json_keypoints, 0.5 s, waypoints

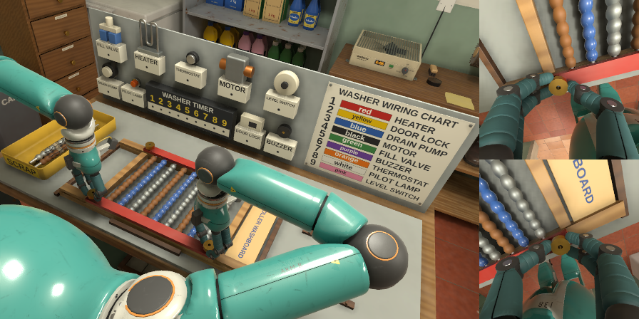R 336 -189 67, 0 -1 -100, -40 -92 0, 17, tips 0 -18 145, 12 17 146, -12 17 146. L 335 134 68, 1 0 -100, -33 -95 0, 17, tips 0 19 145, 12 -16 146, -12 -16 146. Base. Camera -93 -379 710, 73 25 -64, 41 -91 11
{"right": {"points": [335.9, -188.6, 187.4, 343.7, -172.3, 67.3, 328.7, -206.3, 67.5], "thumb": [0.0, -17.5, 145.1], "index": [11.5, 16.7, 146.2], "middle": [-11.5, 16.6, 145.7]}, "left": {"points": [334.6, 134.6, 187.9, 329.4, 116.4, 68.0, 341.6, 151.7, 67.9], "thumb": [0.0, 18.6, 144.8], "index": [11.5, -16.0, 146.1], "middle": [-11.5, -15.8, 145.6]}, "base": [0.0, 0.0, 0.000]}

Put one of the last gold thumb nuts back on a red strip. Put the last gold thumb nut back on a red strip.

{"right": {"points": [337.0, -190.4, 185.4, 348.9, -192.0, 65.5, 326.4, -191.1, 65.4], "thumb": [0.0, -5.5, 140.8], "index": [11.5, 7.2, 143.2], "middle": [-11.5, 9.1, 143.5]}, "left": {"points": [335.3, 134.9, 187.0, 324.9, 134.6, 66.9, 347.5, 135.4, 67.1], "thumb": [0.0, 6.8, 140.8], "index": [11.5, -6.0, 142.5], "middle": [-11.5, -9.1, 143.7]}, "base": [-0.1, -0.1, 0.000]}
